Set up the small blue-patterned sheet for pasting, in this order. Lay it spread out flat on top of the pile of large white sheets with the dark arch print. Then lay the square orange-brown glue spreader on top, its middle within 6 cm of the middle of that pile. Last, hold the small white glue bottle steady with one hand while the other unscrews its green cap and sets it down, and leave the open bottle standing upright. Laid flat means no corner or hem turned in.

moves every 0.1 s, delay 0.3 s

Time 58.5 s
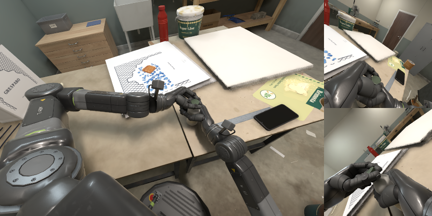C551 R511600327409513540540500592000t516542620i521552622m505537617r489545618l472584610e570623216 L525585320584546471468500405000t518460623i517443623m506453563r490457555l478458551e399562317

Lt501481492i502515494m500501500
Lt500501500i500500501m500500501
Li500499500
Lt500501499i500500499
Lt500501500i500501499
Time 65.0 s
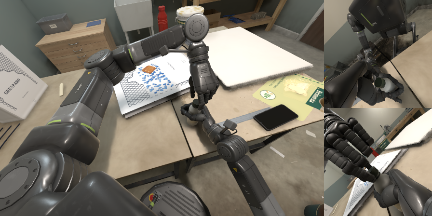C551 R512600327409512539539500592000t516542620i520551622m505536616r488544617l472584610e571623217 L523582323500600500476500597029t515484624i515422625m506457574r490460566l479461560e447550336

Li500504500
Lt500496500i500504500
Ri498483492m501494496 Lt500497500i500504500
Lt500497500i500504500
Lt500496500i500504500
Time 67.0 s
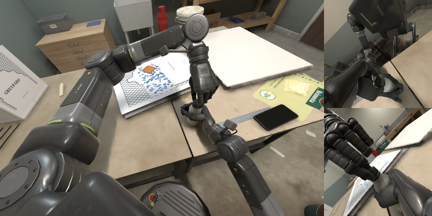C551 R512600327409512539539500592000t516542620i521551622m505537617r488544617l472584610e571623216 L523583323500600500476500597010t516469624i516430625m506457570r490460563l479461556e447550336

Ri498483492m500495496r500498499 L501498499500473501500e476497499
L500498499500454500500i502521494m500500497r500499498l500499498
L499498500501446500500
Ri499480489m501494496 L500498500500445499500t502481494i502520495m500499498r500499498l500499498e457491491
L501498499500448499500t502482494i502519495m500499498r499499499
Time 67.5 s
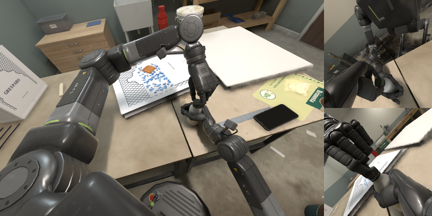C551 R511599327409512539539500592000t517542620i521552622m505536616r489544616l472584610e571622216 L522582323499600500452500588010t516469623i516431625m506457566r490460559l479460553e443549336

L501498499500452499500t501480493i502521494l500499499
Ri498482491m500495497r500499500 L501499500500454500500m500499499r499498499
L501499500500454500500
L501499500500454500500
Ri498483492m501494496 L501498500501451500500
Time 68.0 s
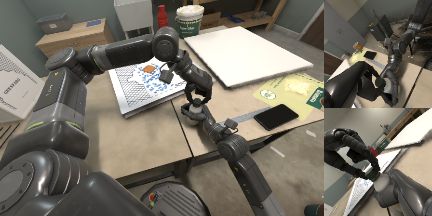C551 R512599327409512539539501592000t517542620i521551622m505536616r489544616l472584610e572622217 L523582323500600500401500514011t516469624i516431625m506455563r490459557l478459551e423544332

L501498501501449500500
Ri498482491r501498499 L501499501501446500500
Ri499479489m500495496 L500499501500444501500
L500498500501442501500e559480504
Ri499481489 L501498500501443502500e559464496
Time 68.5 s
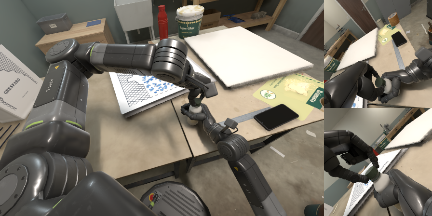C551 R512599327408512538539501592000t517543620i520552622m505536616r488544617l472584610e572622217 L523582322501600499426500433011t516470624i515432625m506455562r490457556l478458551e428539333

L500499501501443502500e555451487
L499499501501443502500t502478493i503518494e550446478
L498498501500443502500e546448472
L498498500500443502500e542455469
L498498500500442502500e537468472
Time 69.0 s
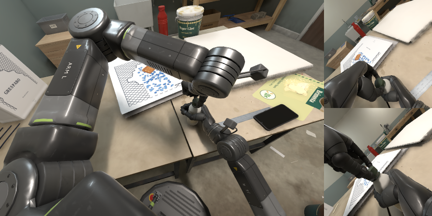C551 R511600327408512538539501592000t516542620i520551621m505536616r489544617l472584610e572622217 L523582322502600499519499402012t515471624i515433625m506455562r490457556l478458551e455525333

L498498500500444502500t504476492i501516495e529485481
L498498499500451502500e527477473
L498498499499459501500e530464458
L499497499500465500500e531467454
L500497499500479500500e519485473
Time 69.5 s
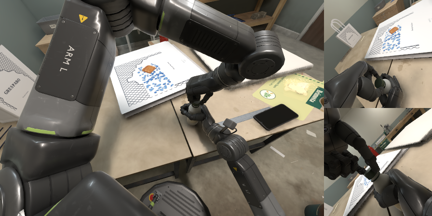C551 R511599327409512539539500592000t516542620i520551621m505536616r489545617l472584610e571622217 L523582323500600500593500463012t514471624i516433625m506455562r490457556l478458551e474505320

hold
L499498500499498500500
hold
hold
L499497498
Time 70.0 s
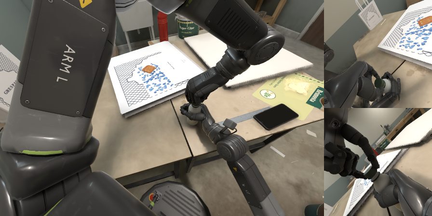C551 R511599327409512539539500592000t516542620i520551621m505536616r489545617l472584610e571623217 L523581323500600501600500503011t515470624i515433625m506455562r490457556l478458551e485494305

L499495499
L499493499
L499493499
L499493498
L500494498
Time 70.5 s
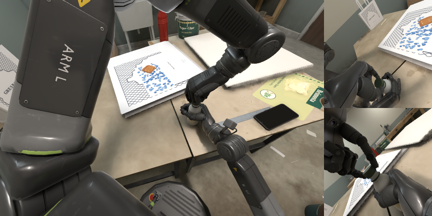C551 R511599327409512539539500592000t516542620i520551621m505536616r489545617l472584610e571623217 L523581323501600501600499504011t515470624i515432625m506455562r490457556l478458551e484494305

L500496498t503482494i502516496
Lt502489497i501509498
Lt502492498i501507498
hold
L500497499
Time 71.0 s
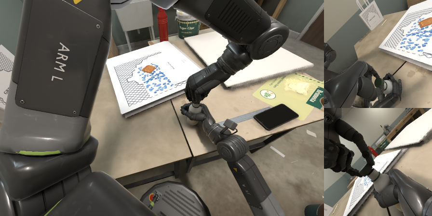C551 R511599327409512539539500592000t516542620i520551621m505536616r489545617l472584610e571623217 L522578323500600500600500504011t516469624i515431625m506455562r490457556l478458551e484493304

Ri499482491 L500489499t500492498
L500480499e493496501
L499473499e490495502
L499473500e491496502
L499483500e495498501
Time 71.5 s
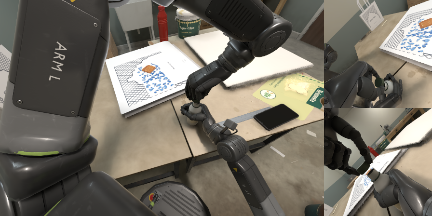C551 R511599327409512539539500592000t516542620i521551622m505536616r489545617l472584610e571623217 L523575323500600500600500504012t517470624i515430625m506455562r490457556l478458551e483492304

L500494499e499501501
hold
hold
L504499508500504500500e502507507
L509500519500508500500e504514513
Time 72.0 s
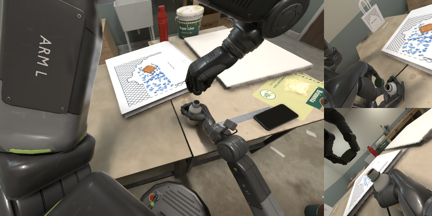C551 R511599327409512539539500592000t516542620i521551622m505536616r489545617l472584610e571622217 L523567323500600500600500504012t517470624i515430625m506455562r490457556l478458551e479490305

L513501529500512500500e509517513
L516501535500514500500t499490497i501510498
L518501537501515500500t499488497i502512498
L518503537501516500500t500486496i502514497
L517510535501515500500t501484495i503517496e513524510
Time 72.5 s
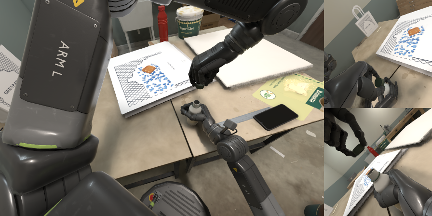C551 R511600327409512539539500592000t516542620i521551622m505536616r489545617l472584610e571623217 L527568332500600499600500491012t517470624i515430625m506455562r490457556l478458551e481496309

L515520531501513500500t502482494i503519495e510528513
L510531521501509500500t502480493i503521494e508530515
L506538511501505499500i502520494e504526513
L502542503e503525512
L500541500t502482494i502518495e502526511
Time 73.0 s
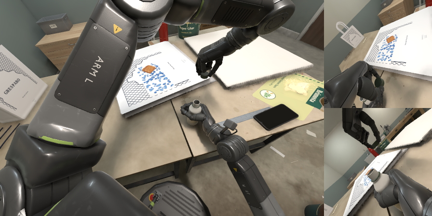C551 R511599327409512539539500592000t516542620i521551622m505536616r489545617l472584610e571623217 L535572349499600499595500468011t515469624i516431625m506455562r490457556l478458551e488507314

L499543499t502484495i502516496e502529512
L500540500t501491498i501509498e501527509
L500538499500501500500t501492498i501508498e502530509
L500531500e501526507
L499523499
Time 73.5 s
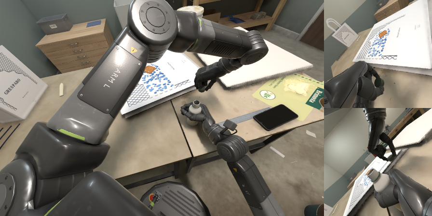C551 R511600327409512539539500592000t516542620i521551622m505536616r489545617l472584610e571623216 L537594352500600500593500464011t515469624i515431625m506455562r490457556l478458551e490522320

L499515499
L499510499
L499510499
hold
L500501500
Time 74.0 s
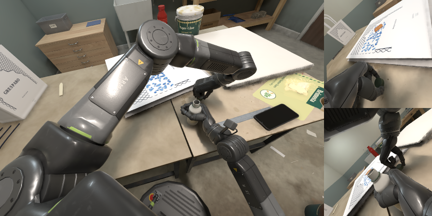C551 R511599327409512539539500592000t516542620i521551622m505536616r489545617l472584610e571623216 L537610352500600500593500463012t515470624i515430625m506455562r490457556l478458551e491532323

hold
hold
R500499499500500500500
hold
hold
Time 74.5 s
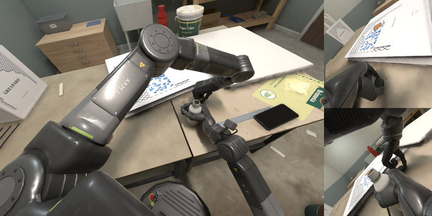C551 R511599327409512539539500592000t516542620i521551622m505536616r489545617l472584610e571623216 L537612352500600500593500463012t515470624i515430625m506455562r490457556l478458551e491534323

hold
R500499499500500500500
hold
hold
Rt502526487i498483491
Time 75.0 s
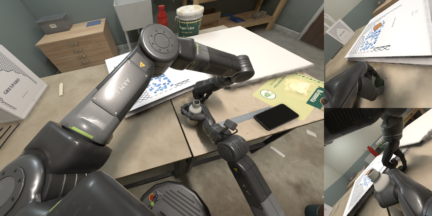C551 R511599326409512539539500592000t516542620i521551622m505536616r489545617l472584610e571623216 L537612352500600500593500463012t515470624i515430625m506455562r490457556l478458551e491534323

Rt502525487i499484492m500496497r500499499
Rt500511495i499493497m500498499r500499500 Lt500496499i500504499
Rt499498499i500502500m499500500r500500501 Lt500501500i500499500
Rt499497500i502503501m499501501r500501500l500501500
Rt499497500m500502500r500502500 Lt500502500i500499500
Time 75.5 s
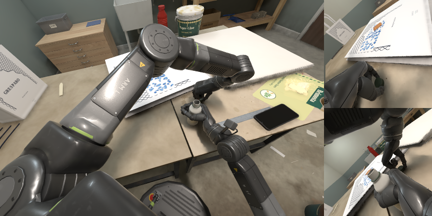C551 R511599326409512539539500592000t517543619i521551622m505536616r489545617l472584610e571623216 L537612352500600500593500463012t515470624i515430625m506455562r490457556l478458551e491534323

Rt499497500i500503500m501503500l500503500 Lt500502500i500498500
Rt499497500i500503500m500504501r500504500l501502500 Lt500503500i500497500
Rt498486503i500513502m499522506r500516502l500507498 Lt500512500i500491500m500501505r500502503l500501501
Rt497475505i500522503m497530508r499521503l500508497 Lt500513500i500491500m500501506r500502506l501502505
Rt497467503i499523502m498533507r499523503l499512495 Lt500511500i500494500m500500506r500502506l500501504
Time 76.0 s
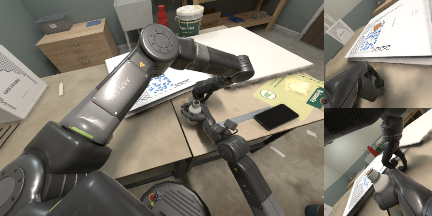C551 R511599326409512539539500592000t517539619i522556622m505538615r489547618l472587610e571623216 L537612352500600500593500463016t515472624i515428625m506455562r490457556l478458551e491534323

Rt499476502i499521501m500526505r500521502l500509496 Li500499500m500500506r500500503l500501503
Rt500483500i500518500m501523502r500521501l500508496 Lm500501505r500500502l500500502
Ri500513500m501519501r500518500l500506497 Lm500501504r500500502
Rt500497500i500506500m501512500r500512500 Ll501500502
Rt500500501i500501500 Lm500500501r500500502
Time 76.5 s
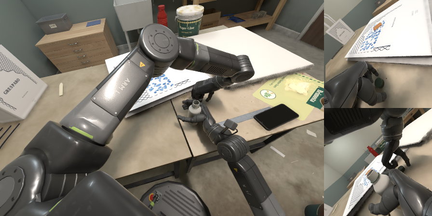C551 R511599326409512539539500592062t514504624i521585626m503578625r488578622l472600605e571623216 L537612352500600500593500463033t515486624i515419625m506456571r490460562l478460555e491534323

Ri500499500r500502500 Lm500500501r500500502l500500502
Ll500500502
hold
hold
hold
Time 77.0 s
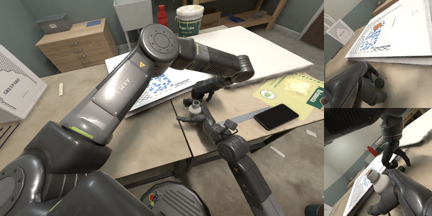C551 R511599326409512539539500592079t515500625i521594626m504593626r488593622l472604603e571623216 L537612352500600500593500463033t515487624i515420625m506457574r490460565l478460558e491534323

hold
L499495499
Rl500499500 L499490499
Rl500499501 L500483499
Rl500498501 L500477499
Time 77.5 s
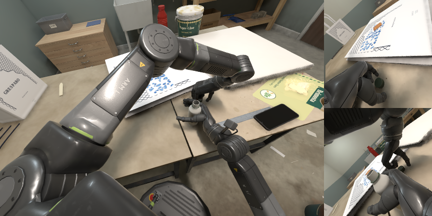C551 R511599326409512539539500592078t515500625i521594626m504593626r488594622l472604603e571623216 L537612352500600500593500463033t515487624i515420625m506457574r490460566l478460559e491534323

Rl500499501 L499470499
Rl500498501 L498464500
Rl500497502 L496459501500502500500e492475496
Rl500497501 L492456502500505500500
Rl500497501 L485455504500509500500
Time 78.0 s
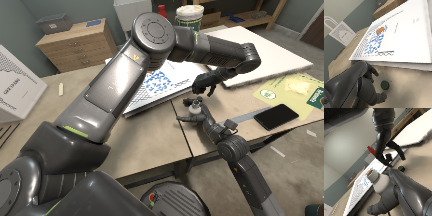C551 R511599326409512539539500592078t515500625i521594626m504593626r488594622l472601604e571623216 L536601352500600500593500463033t515487624i515420625m506457574r490460566l478460559e489529323

Rl500497501 L479457506500513500500
L475460508500515500500
L473463509500516500500
R502499498 L474466509500516500500e463478499
R508499496500500501500 L475468508500516501500e465480497
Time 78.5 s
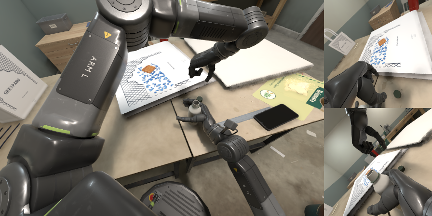C551 R511599326409512539539500592078t515500625i521594626m504593626r488594622l472596606e571623216 L531581354500600500588500452033t515487624i515420625m506457574r490460566l478460559e479514323

R515498493 L478472507500514501500e469485497
R521497490 L482475506500512500500
R527497487 L486481504500509500500
R533496486 L489485503500506500500
R535492485 L493491501500504500500
